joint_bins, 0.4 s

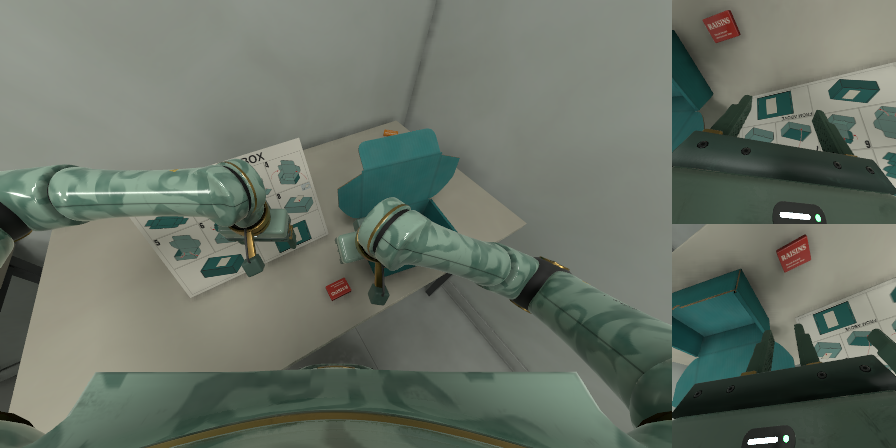R joints 47 22 -65 132 82 -138 117, 370 -45 182, 41 14 -90, -28 96 2, 30. L joints 82 42 -91 130 98 -107 122, 381 143 186, 21 0 -98, 1 100 0, 85. Torso joints 364. Base. Head 0 55. Camera 129 1 610, 58 0 -81, 0 -100 0

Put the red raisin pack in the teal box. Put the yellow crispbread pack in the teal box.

128 128 128 128 128 128 128 69 128 128 128 128 128 128 128 197 128 117 167 127 128 128
